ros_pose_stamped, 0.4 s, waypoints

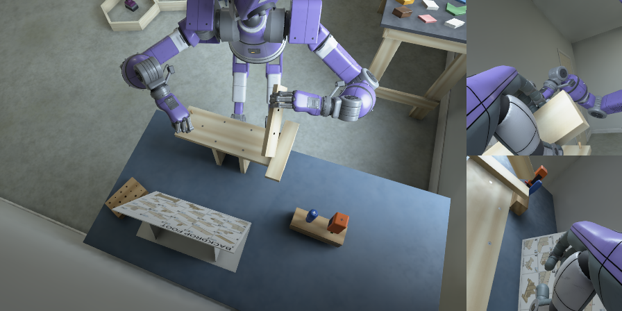R 511 -213 291, 25 -8 -96, 58 81 9, 12, tips 18 28 106, 18 66 108, 6 43 74, -10 40 66. L 407 116 343, -26 -80 -54, -29 60 -75, 48, tips 16 -14 124, 21 -77 125, 4 -78 125, -12 -78 122. Base. Camera 996 95 1194, -40 -12 -91, -11 99 -8
right_pose: {position: {x: 0.5112, y: -0.2125, z: 0.2908}, orientation: {x: 0.306, y: 0.942, z: 0.004, w: 0.134}}
right_gripper: {position: 0.0116}
right_thumb: {thumb_x: 0.0178, thumb_y: 0.0280, thumb_z: 0.1059}
right_index: {index_x: 0.0177, index_y: 0.0659, index_z: 0.1079}
right_middle: {middle_x: 0.0059, middle_y: 0.0435, middle_z: 0.0737}
right_ring: {ring_x: -0.0098, ring_y: 0.0403, ring_z: 0.0661}
left_pose: {position: {x: 0.4074, y: 0.1164, z: 0.3425}, orientation: {x: 0.073, y: -0.875, z: 0.441, w: 0.184}}
left_gripper: {position: 0.0482}
left_thumb: {thumb_x: 0.0158, thumb_y: -0.0144, thumb_z: 0.1244}
left_index: {index_x: 0.0211, index_y: -0.0775, index_z: 0.1253}
left_middle: {middle_x: 0.0043, middle_y: -0.0778, middle_z: 0.1251}
left_ring: {ring_x: -0.0118, ring_y: -0.0778, ring_z: 0.1219}
base: {forward: 0.0000, left: 0.0000, turn_left: 0.000}

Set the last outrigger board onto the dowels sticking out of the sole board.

right_pose: {position: {x: 0.5112, y: -0.2125, z: 0.2909}, orientation: {x: 0.306, y: 0.942, z: 0.004, w: 0.134}}
right_gripper: {position: 0.0119}
right_thumb: {thumb_x: 0.0183, thumb_y: 0.0281, thumb_z: 0.1067}
right_index: {index_x: 0.0177, index_y: 0.0658, index_z: 0.1079}
right_middle: {middle_x: 0.0058, middle_y: 0.0437, middle_z: 0.0737}
right_ring: {ring_x: -0.0098, ring_y: 0.0403, ring_z: 0.0662}
left_pose: {position: {x: 0.3993, y: 0.0970, z: 0.3364}, orientation: {x: 0.042, y: -0.865, z: 0.461, w: 0.192}}
left_gripper: {position: 0.0333}
left_thumb: {thumb_x: 0.0166, thumb_y: -0.0445, thumb_z: 0.1173}
left_index: {index_x: 0.0201, index_y: -0.0600, index_z: 0.1214}
left_middle: {middle_x: 0.0040, middle_y: -0.0688, middle_z: 0.1227}
left_ring: {ring_x: -0.0123, ring_y: -0.0749, ring_z: 0.1213}
